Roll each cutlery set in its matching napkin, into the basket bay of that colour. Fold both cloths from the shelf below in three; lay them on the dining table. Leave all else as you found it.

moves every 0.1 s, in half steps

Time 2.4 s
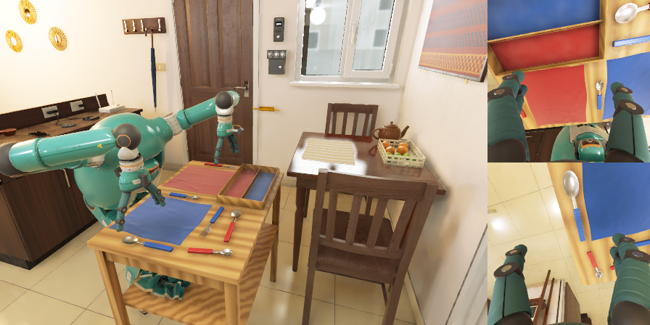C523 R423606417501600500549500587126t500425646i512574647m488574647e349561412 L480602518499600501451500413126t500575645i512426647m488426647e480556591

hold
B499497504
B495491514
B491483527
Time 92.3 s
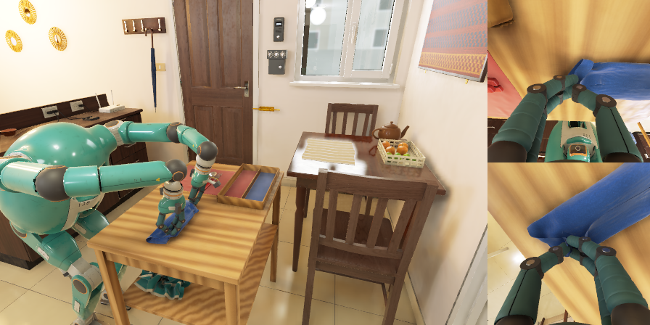C523 R435637437480598506573511567000t500494646i512505647m488507647e378575404 L448637483468594511469500405000t500501642i512506643m488503643e424582538

Lt500503501i500493503m500496502
R502500502 Lt500506501i500492503m500494502
Lm500495502
hold
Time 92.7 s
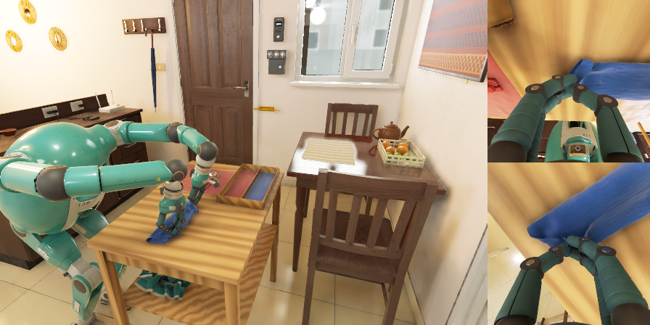C523 R435637437480598506573511567000t500494646i512505647m488507647e378575404 L448637483468594511469500405000t500502642i512504643m488501644e424582538

Li500492503
Lt500505502m500495503
Rt500511495m500490496 Lt500506502i500491504m500494503
R502502498t500503497i500499498m500498498 L502502498t500513503i500484505m500487504
R506504496502498498500t500489499i500512499m500510499e500498500 L504506498t500523503i500478505m500478504
R509508493502496496500t500480500i500519500m500518500e502496502 L508510495t500526503i500474504m500477503
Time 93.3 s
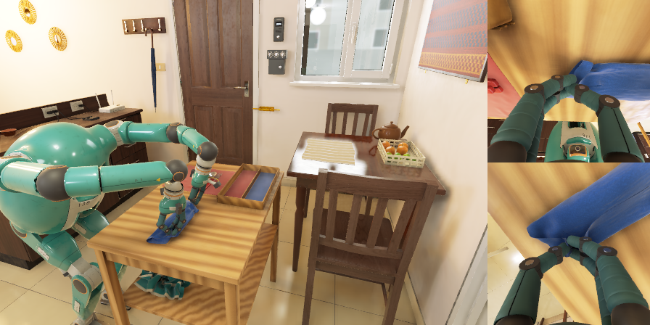C523 R436637437480598507573510568000t500493645i512507646m488508646e378575404 L448638483468594511469500405000t500506642i512500644m488493646e424582538

R515510491500494496500t500479501i500521500m500519500 L511514493t500523503i500478503m500479501
R517510489500492496500t500487500i500513500m500512500 L515512493498500498500t500510501i500484501m500488500
R517506489500492494500t500495500 L519510492498500494500i500491500
R517504491500492494500i500501500 L521506492497500492500t500500501m500498500
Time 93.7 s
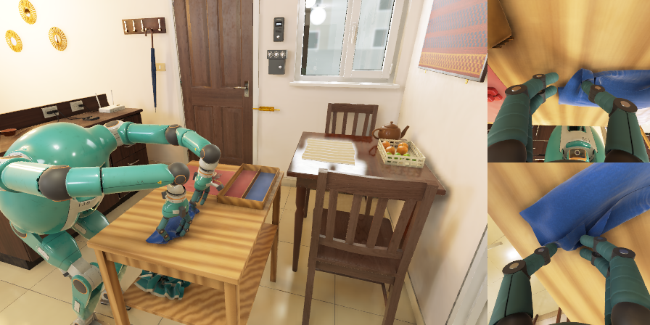C523 R440639435484598506569507572035t500473645i512525646m488525646e379576405 L451641481470595510469500405038t500528645i512475647m488473647e423583534

R517504491500490494500 L519504490497500492500t500499500i500498499
R517502491500490496500 L517502493497500492500m500501499
R515502491500490496500 L517500493497500490500t500499500i500501500
R515502491500490494500 L517500493495500490500
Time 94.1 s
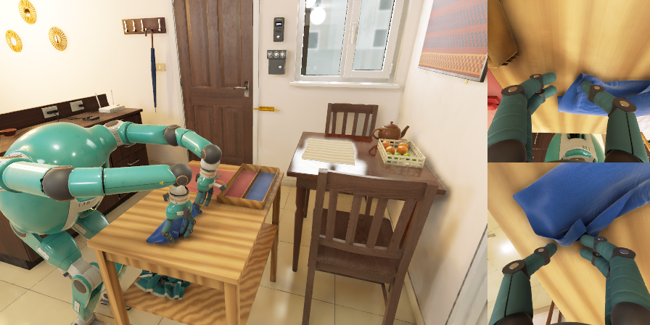C523 R443639433487599505564505577035t500473646i512526646m488525646e380577407 L456641479476597508469500405037t500528645i512473647m488474647e422583533

R515500493500490494500 L515500493495500490500t500499500i500501500m500501500
R515500493500490496500 L516500495497500490500
R513500493500490496500 L516500495497500492500
R511500493500492496500 L513500493497500492500
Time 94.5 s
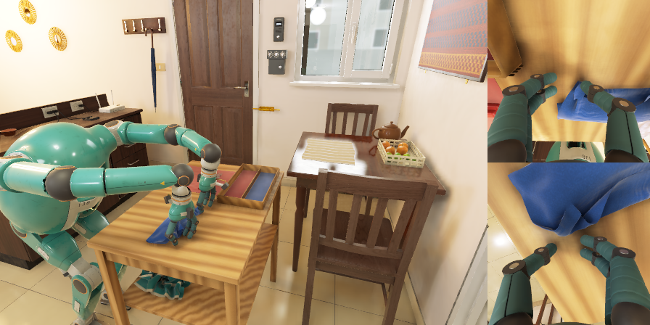C523 R447640431490599503558503581035t500473646i512525646m488525646e381577408 L459641478482598505469500405036t500527645i512474647m488474647e422582533

R510500495500492496500 L509500493497500492500
R508500497 L508500497
R504500500500498498500 L504500500500500498500
R502500500
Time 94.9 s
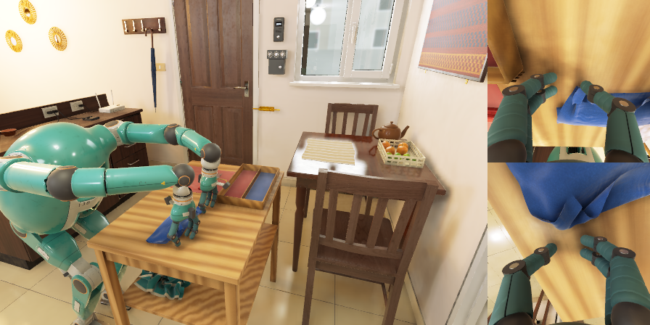C523 R449640430492600503555502584035t500473646i512525646m488525646e381577408 L461641477486599504469500405036t500527645i512474647m488475647e422582533

hold
L500500500
hold
R500498500500498500500 L500498500
R500490500 L500490500500498498500
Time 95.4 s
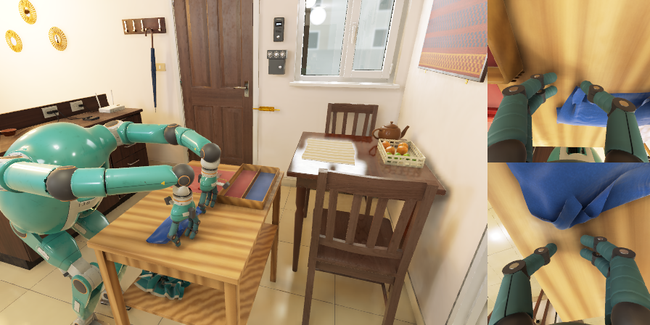C523 R449639430492600503554502584035t500473646i512525646m488525646e381577408 L461641477486599504469500405036t500527645i512474647m488475647e422582533

R500476498500494498500 L502478500498496494500
R498458494498488494500 L500460498497494490500
R491442491497484492500 L496446498497488488500
R470438480499480492500e463456457 L482440501497482488500
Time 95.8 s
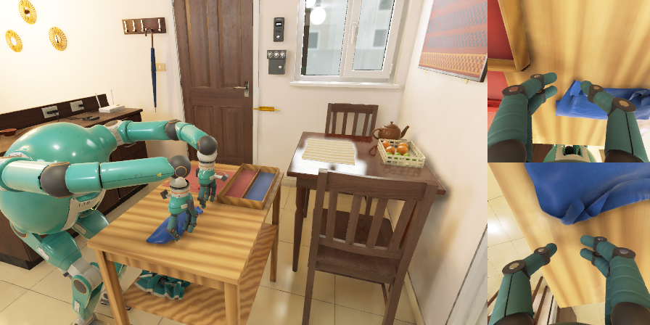C523 R448631429496600501547501588035t500473646i512525646m488525646e379573406 L461633477493600502474500403036t500527645i512474647m488475647e423577537

R451444470499476492500 L472446504497478488500
R445458468500478494500 L466460505497476492500
R450474472500484498500 L466474505500478496500
R464486479500490500500 L476486504500486498500
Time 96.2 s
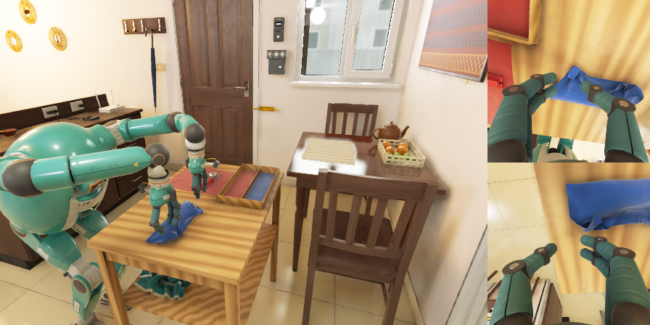C523 R437621422500600500533500594035t500473646i512525646m488525646e368566393 L454624477500600500491500400036t500527645i512474647m488475647e424571545

R479492488500494500500 L486494503500492500500
R490498495 L494498500500496500500
L498500500
R500500500500500502500
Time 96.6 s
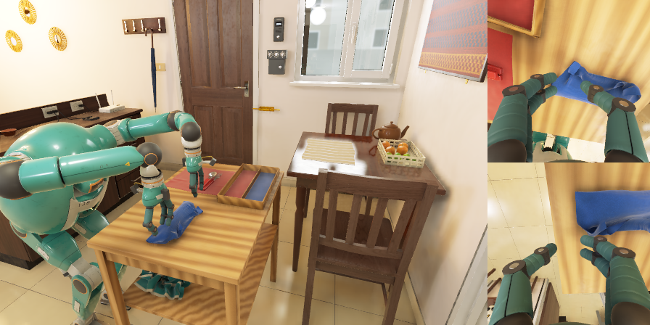C523 R434620421500600500530500595035t500473646i512525646m488525646e365565390 L452623478500600500495500400036t500527645i512474647m488475647e424570547

hold
hold
hold
Lt500501500i500499500m500499500
L500500500500504500500t500507500i500493500m500492500
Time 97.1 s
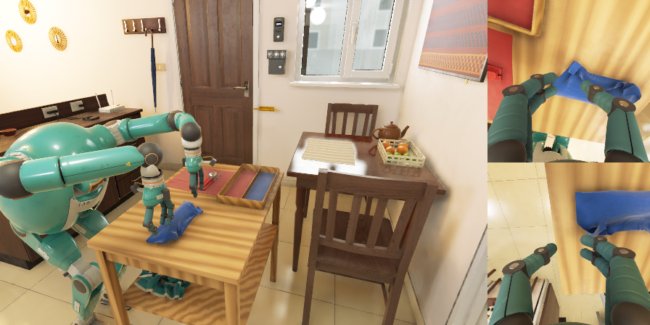C523 R434620421500600500530500595035t500473646i512525646m488525646e365565391 L452623478500600500495500400036t500527645i512474647m488474647e424570547

R498500496 L498500498500508500500
R495500492 L494500496500516500500m500494500
R493498491 L490500495500524500500
R491498489 L486500495500528500500
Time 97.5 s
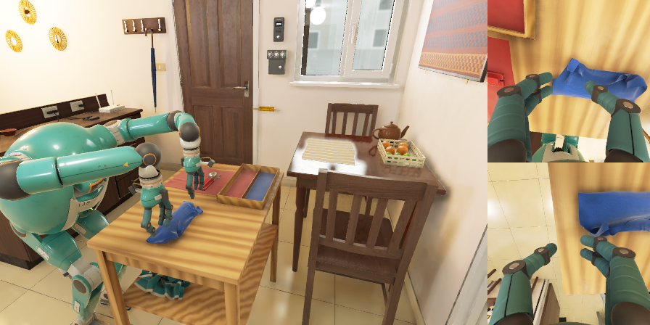C523 R433620419500600500530500595035t500473646i512525646m488525646e364565390 L451623477500600500483500401049t500533645i512468647m488467647e424570547

R491496487 L486500495500532500500
R491496487 L485500493500534500500
R491498487 L485502493500534500500
R489498485 L485502493500534500500
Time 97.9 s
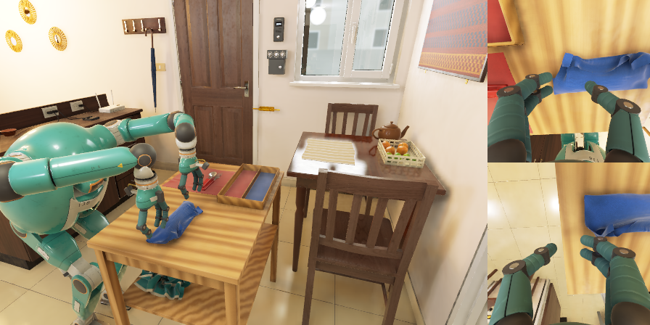C523 R431619416500600500530500595035t500473646i512525646m488525646e362565388 L448623476500600500459500409049t500534645i512467647m488467647e424571546

R489496487 L485502493500534500500
R491496487 L485502493502534500500
R491496487 L487502493502534500500
R491498487 L487502491500534500500
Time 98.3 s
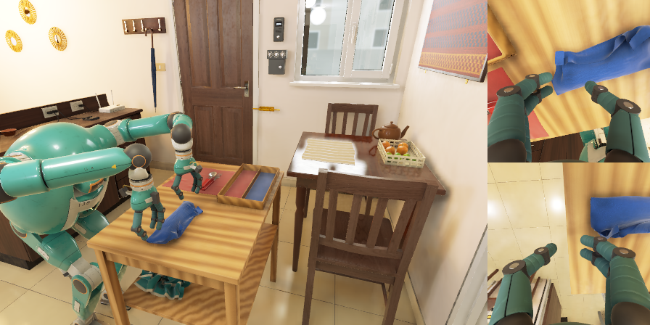C523 R429619413500600500530500595035t500473646i512525646m488525646e359565385 L445623474500600500437500423049t500534645i512467647m488467647e424571545

R491498487 L485502491500534500500
R491496485e487492493 L485502493500532500500
R491496487 L485502493500532500500
R491496487 L487502491500534500500
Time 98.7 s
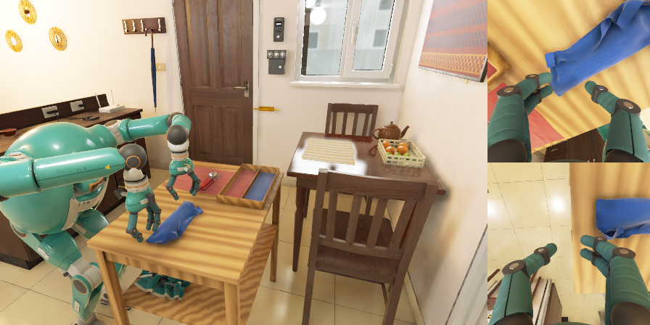C523 R427618410500600500530500595035t500473646i512525646m488525646e357564384 L441624472500600500417500444049t500534645i512467647m488467647e424572545

R491498487 L487502491500534500500
R491498487 L485504493500534500500
R491498487 L485506493500534500500
R491496487 L487508491500534500500
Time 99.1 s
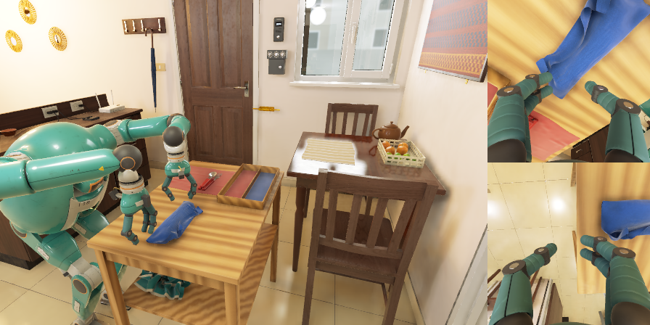C523 R425617407500600500530500595035t500473646i512525646m488525646e354564382 L438625470500600500405500468049t500534645i512467647m488467647e424573544

R489496487 L487510489500534500500e499500492
R489496487 L487514491500532500500
R491498485 L487514491500532500500
R491498485 L487518491502534500500
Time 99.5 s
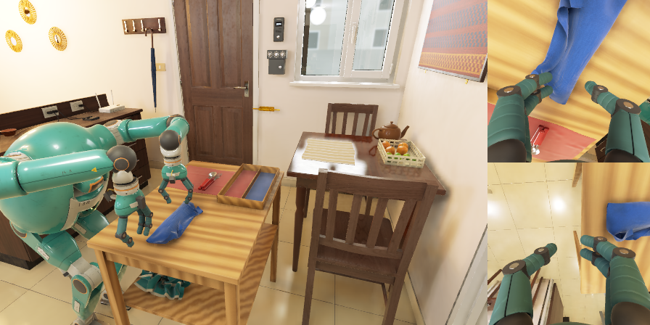C523 R422617404500600500530500595035t500473646i512525646m488525646e352564380 L435628468500600500400500493049t500534645i512467647m488467647e424573542

R491496487498502500500 L487520491502534500500
R491496487 L485520491500534500500
R491496487500500500500 L487520491500534500500
R491498489 L489518491500530500500
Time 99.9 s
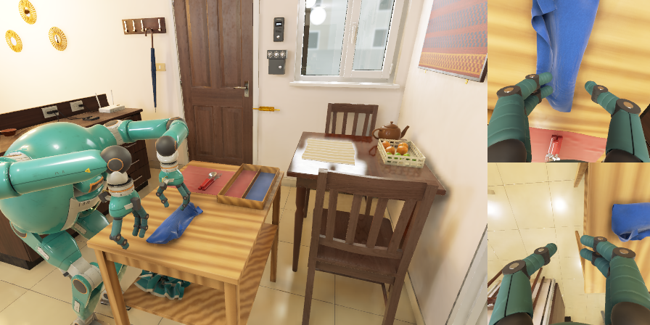C523 R420616401500600500531500595035t500473646i512525646m488525646e349564379 L432632466500600500402500519049t500534645i512467647m488467647e424576540

R493498491 L491516491500524500500
R495498492 L494512494500518500500
R498498494 L496508498500510500500
R498500498 L498504498500504500500
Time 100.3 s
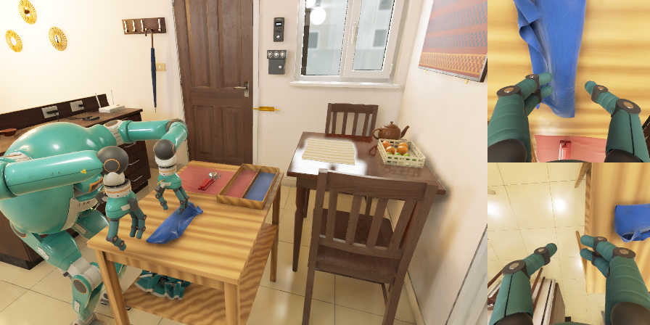C523 R419615399500600500531500595035t500473646i512525646m488525646e348564378 L431635465500600500405500530049t500534645i512467647m488467647e424578539

hold
R500500500
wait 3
L500498502
hold
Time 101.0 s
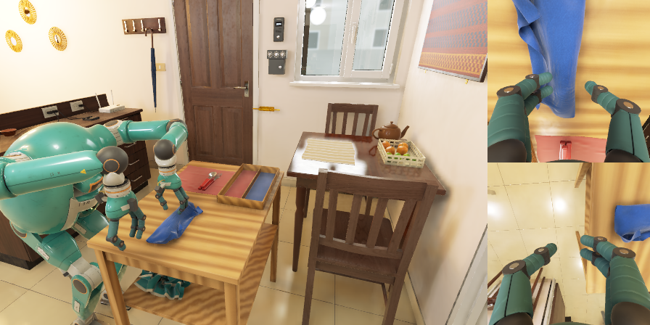C523 R419615399500600500531500595035t500473646i512525646m488525646e348564378 L431635465500600500405500530049t500534645i512467647m488467647e424578539

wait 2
L502502500
L502504500
L502506500
L502508498
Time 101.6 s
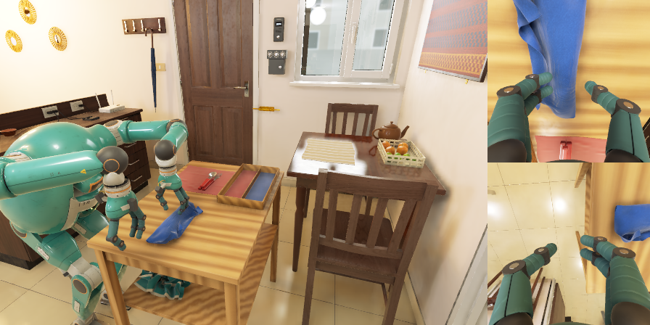C523 R419615399500600500531500595035t500473646i512525646m488525646e348564378 L432635465500600500405500531049t500534645i512467647m488467647e424578539

L502512498
L502512498
L504510498
L504510500500502502500
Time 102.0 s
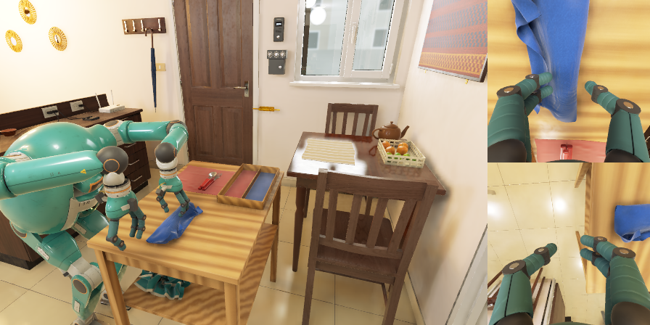C523 R419615399500600500531500595035t500473646i512525646m488525646e348564378 L432638465500600500405500530049t500534645i512467647m488467647e424579539

L502510500
L500506498498500500500
hold
hold
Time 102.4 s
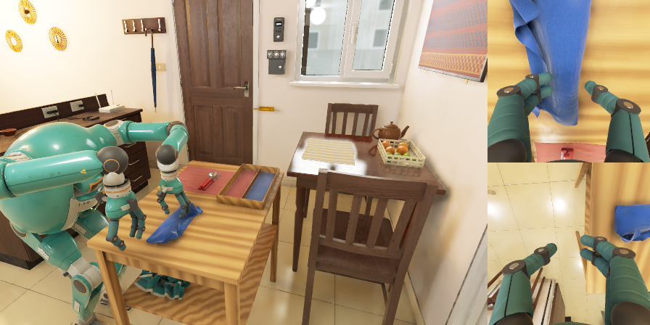C523 R419615399500600500531500595035t500473646i512525646m488525646e348564378 L432639464500600500405500531049t500534645i512467647m488467647e424580539

Lt500501500i500499500m500499500
L502500502t500509500i500491500m500491500
Lt500518500i500482500m500482500
L502502500t500524500i500475500m500475500
L504504498t500520500i500479499m500479499
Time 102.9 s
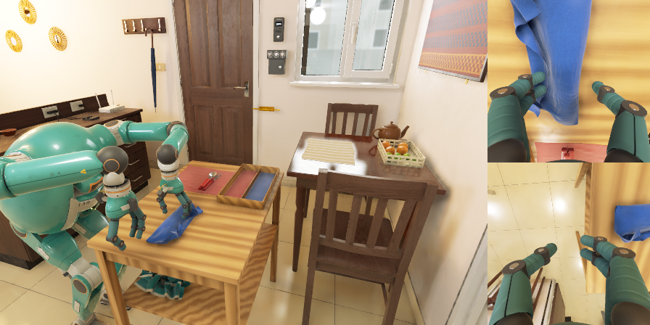C523 R419615399500600500531500595035t500473646i512525646m488525646e348564378 L433639465500600499405500531080t500549646i512452647m488452647e424580539

L506504498502500500500i500487499m500487499
L508504499
L508504497t500502500
L506504498
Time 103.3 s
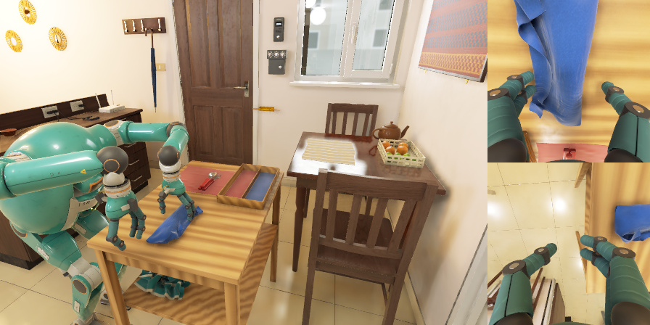C523 R419615399500600500531500595035t500473646i512525646m488525646e348564378 L434640464500600500405500531104t500561645i512440646m488440646e424581538

L506504498
L508504497
L508504497
L508502497
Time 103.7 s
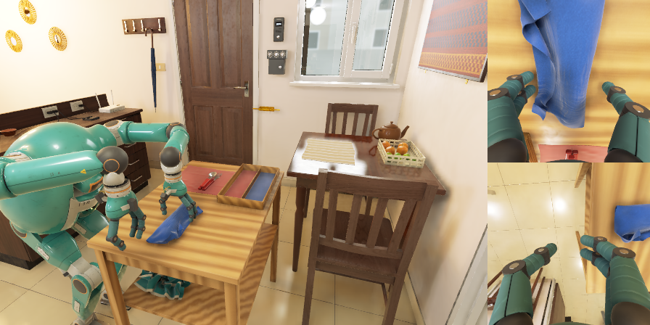C523 R419615399500600500531500595035t500473646i512525646m488525646e348564378 L436641464500600500405500531105t500561645i512440646m488440646e423582537

L508502497
L508502497
L508502497500500498500
L508502497
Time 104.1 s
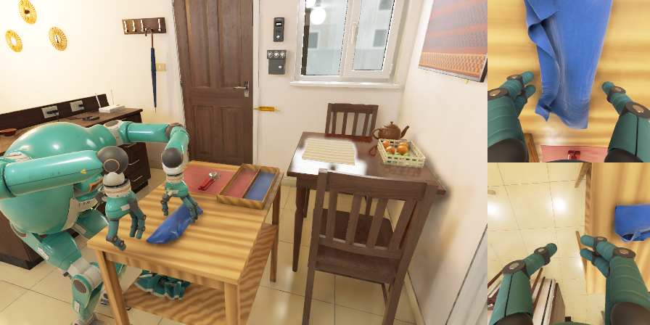C523 R419615399500600500531500595035t500473646i512525646m488525646e348564378 L437641463500600500405500531105t500561645i512440646m488440646e423582536

L506502498
L506502498
hold
L502500500
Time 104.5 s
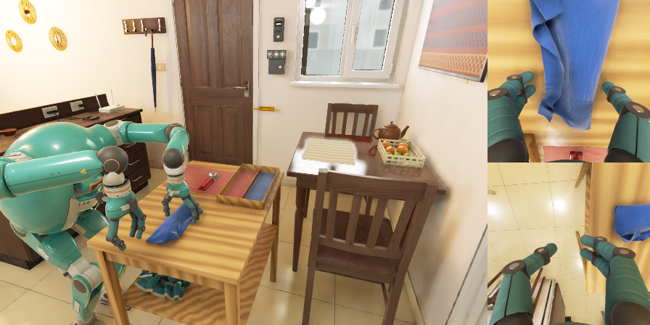C523 R419615399500600500531500595035t500473646i512525646m488525646e348564378 L439642463500600500405500531105t500561645i512440646m488440646e423582536

hold
hold
L500496500
L500490500
L498482500
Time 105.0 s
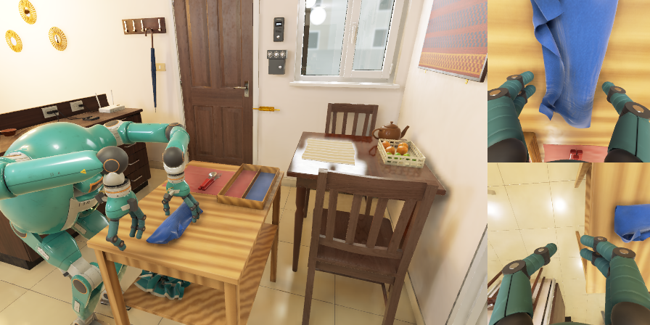C523 R419615399500600500531500595035t500473646i512525646m488525646e348564378 L439640463500600500405500531105t500561645i512440646m488440646e423581536

L496478500500500502500
L496482500
L498490500
hold
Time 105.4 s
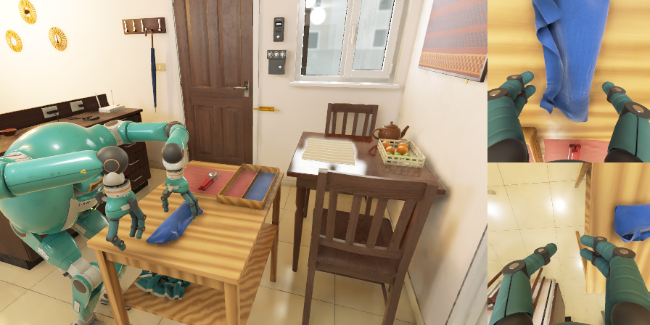C523 R419615399500600500531500595035t500473646i512525646m488525646e348564378 L438637463500600500405500531105t500561645i512440646m488440646e423580536

L500498500
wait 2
Lt500494500i500505500m500505500
Lt500487500i500513500m500513500
L498500502
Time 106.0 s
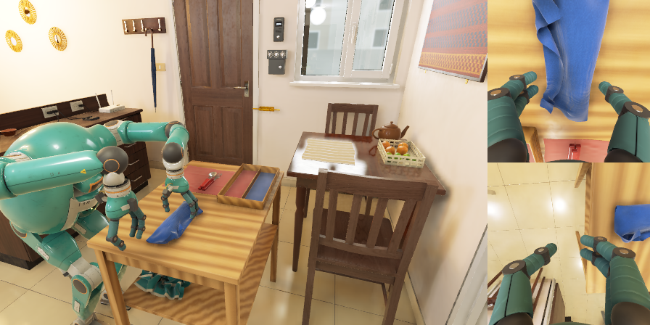C523 R419615399500600500531500595035t500473646i512525646m488525646e348564378 L438637463500600500405500531089t500553646i512447646m488447646e423580536

Lt500492500i500513500m500513500
Lt500496500i500513500m500513500
Lt500497500i500512500m500512500
Lt500495500i500511500m500511500
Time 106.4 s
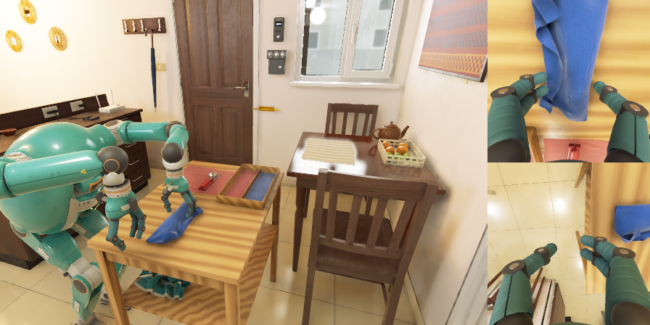C523 R419615399500600500531500595035t500473646i512525646m488525646e348564378 L438637463500600500405500531071t500548646i512460646m488460646e423580536

Lt500492500i500505500m500505500
Lt500491500i500504500m500504500
Lt500490500
Lt500495499i500507499m500507499
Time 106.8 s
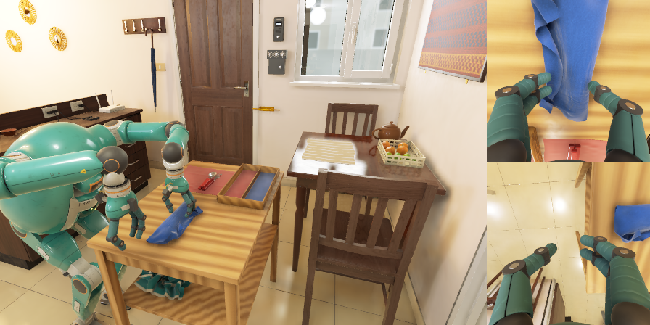C523 R419615399500600500531500595035t500473646i512525646m488525646e348564378 L438637463500600500405499531054t500537646i512466646m488466646e423580536

Lt500498500i500501500m500501500
Lt500494499i500504500m500504500
L498500500t500498501i500498501m500498501
L494500500t500499500
L494500502i500498500m500498500
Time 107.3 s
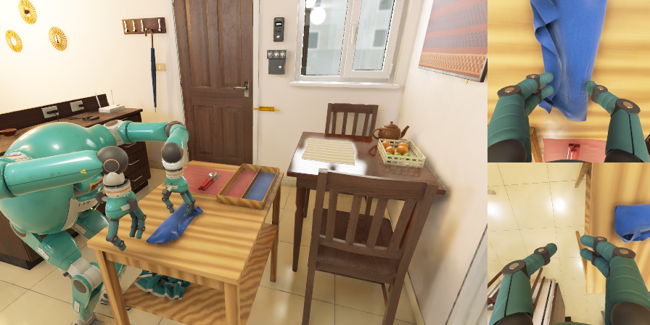C523 R419615399500600500531500595035t500473646i512525646m488525646e348564378 L437637463500600500405500531049t500534646i512468647m488468647e423580536

L494500502498498500500
L492500503
L492500503500500500500
L492500503
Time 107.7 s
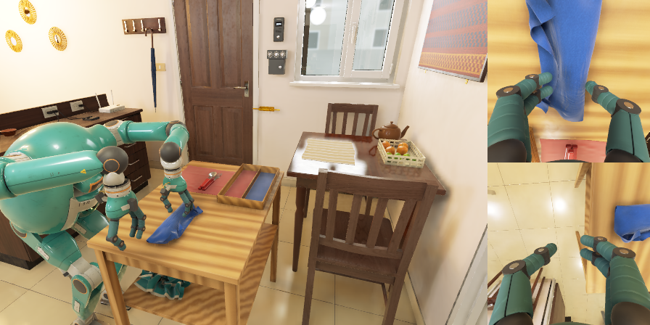C523 R419615399500600500531500595035t500473646i512525646m488525646e348564378 L436637464500600500405500530050t500534645i512467646m488467646e423580537

L492500503
L492500503
L492500503
L492500503
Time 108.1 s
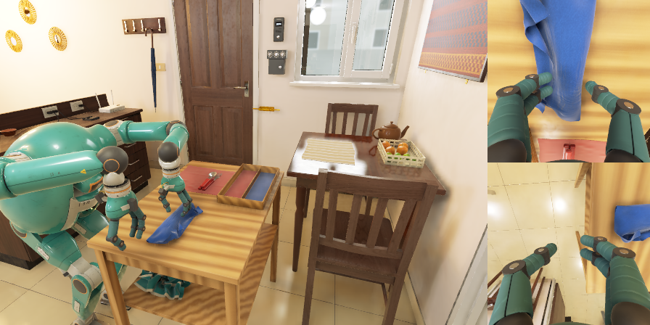C523 R419615399500600500531500595035t500473646i512525646m488525646e348564378 L434637464500600500405500530050t500534645i512467646m488467646e424579538

L494500502
L494498502
L494498502
L496500500
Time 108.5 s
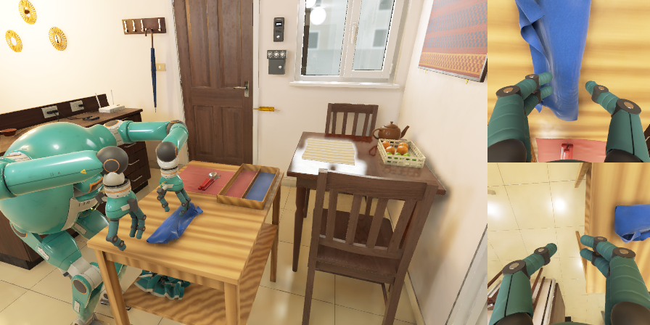C523 R419615399500600500531500595035t500473646i512525646m488525646e348564378 L433636465500600500405500530050t500534645i512467646m488467646e424579539

L498500500
hold
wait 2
L500502500
L500504500
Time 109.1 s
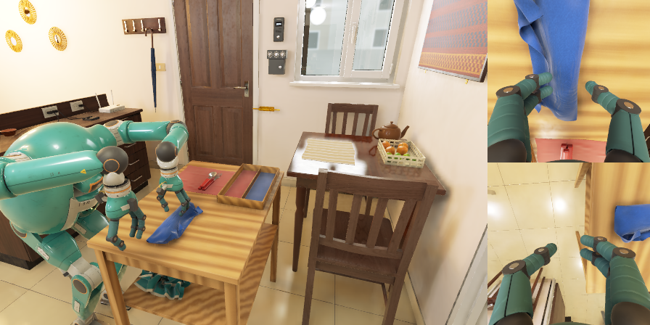C523 R419615399500600500531500595035t500473646i512525646m488525646e348564378 L432637465500600500405500530050t500534645i512467646m488467646e424579539

L500508500
L500510500
L500510500
L500510500
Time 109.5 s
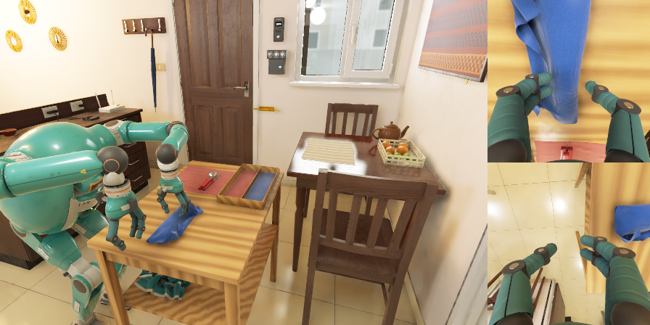C523 R419615399500600500531500595035t500473646i512525646m488525646e348564378 L432639465500600500405500530050t500534645i512467646m488467646e424580539

L500512500
L500512500
L500510500500500498500
L500512500
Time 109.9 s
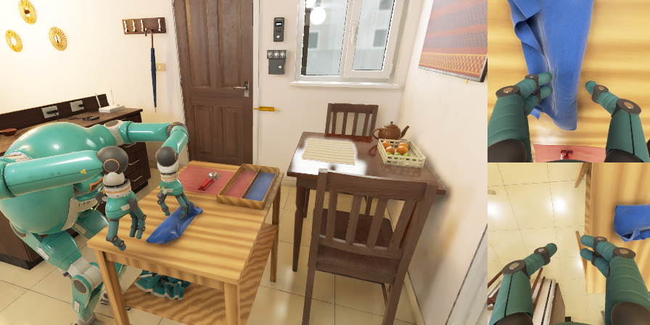C523 R419615399500600500531500595035t500473646i512525646m488525646e348564378 L432641465501600500405501530051t500534645i512467646m488467646e424582539

L500512500
L500510500
hold
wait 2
L500502500t500507500i500492500m500492500
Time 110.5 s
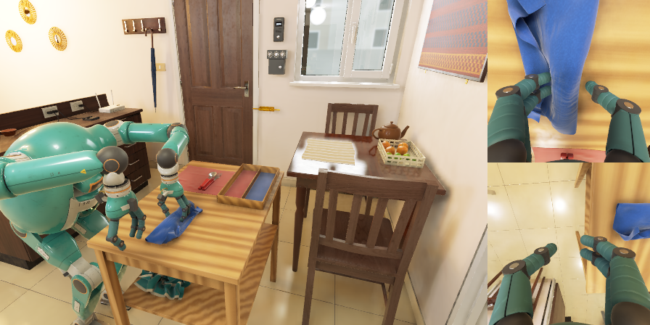C523 R419615399500600500531500595035t500473646i512525646m488525646e348564378 L432643465501600500405501530051t500534645i512467646m488467646e424582539

Lt500515500i500482500m500484500
Lt500523500i500470499m500477500
Lt500522500i500470498m500477500
Lt500516500i500475497m500485500
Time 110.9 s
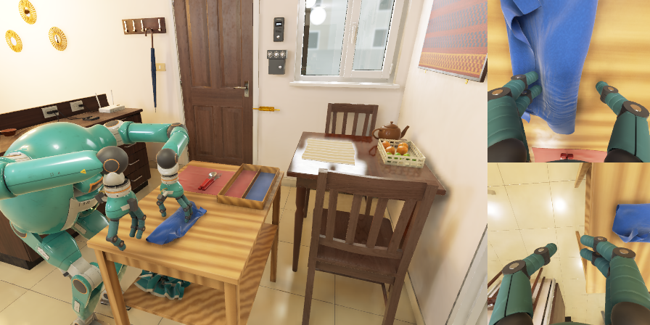C523 R419615399500600500531500595035t500473646i512525646m488525646e348564378 L432643465501600500405501530087t500551646i512446647m488450647e424583539

Lt500508500i500494500
Li500504501
hold
Li500505501
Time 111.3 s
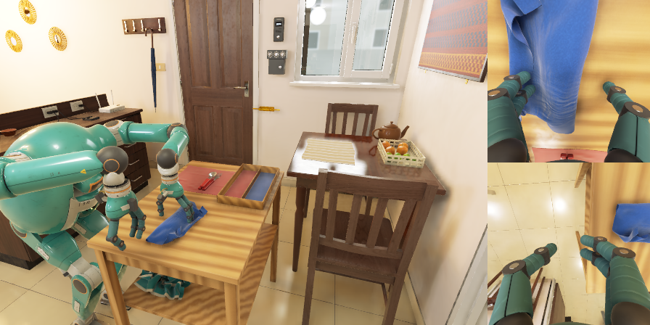C523 R419615399500600500531500595035t500473646i512525646m488525646e348564378 L432643465501600500405501530108t500563646i512436646m488439647e424583539

hold
L502500498
L504500498i500501500
L506500498500502500500
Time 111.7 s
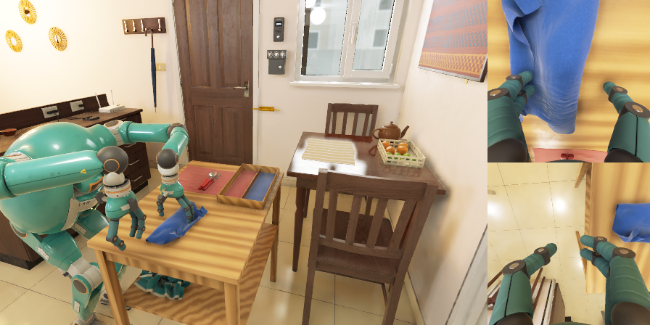C523 R419615399500600500531500595035t500473646i512525646m488525646e348564378 L433643465501600500405501530108t500563646i512438647m488439647e424583539

L506500498
L506500498
L508498497
L508500497
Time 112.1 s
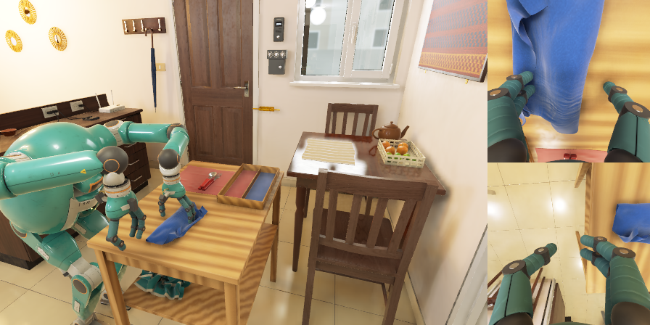C523 R419615399500600500531500595035t500473646i512525646m488525646e348564378 L434643464500600500405501531107t500563646i512439647m488439647e424583538

L506500498
L508500497
L508500497
L508500497500500502500
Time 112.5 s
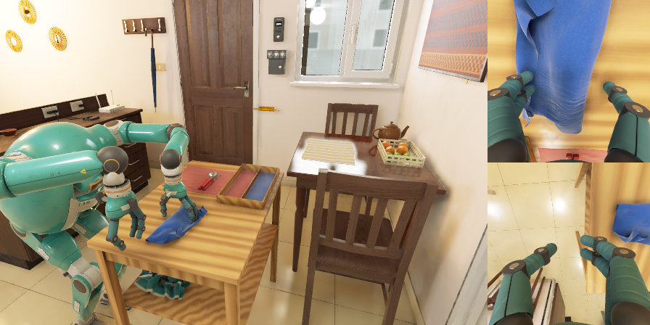C523 R419615399500600500531500595035t500473646i512525646m488525646e348564378 L436643463500600500405500531107t500563646i512439647m488439647e424583537

L508500497
L508500497
L508500497
L508500499
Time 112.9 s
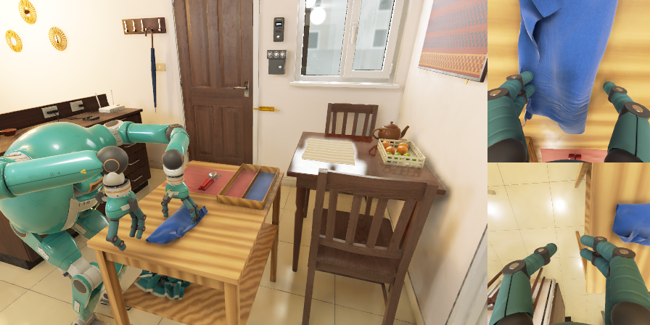C523 R419615399500600500531500595035t500473646i512525646m488525646e348564378 L437643463499600500405499531107t500563646i512439647m488439647e423583536

L506500500
L504500498
L502500498
L502500500
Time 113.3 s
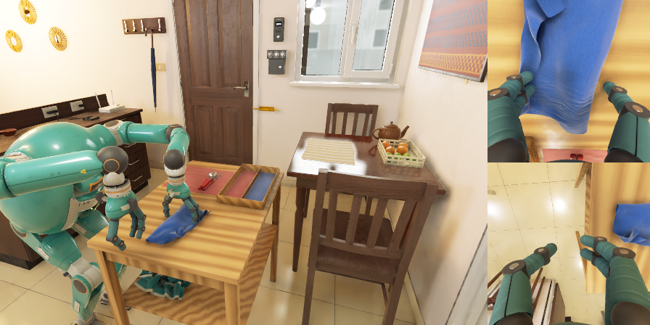C523 R419615399500600500531500595035t500473646i512525646m488525646e348564378 L439643463500600500405500531107t500563646i512439647m488439647e423583536

L502500500
hold
hold
hold
Lt500502500i500497500m500496500
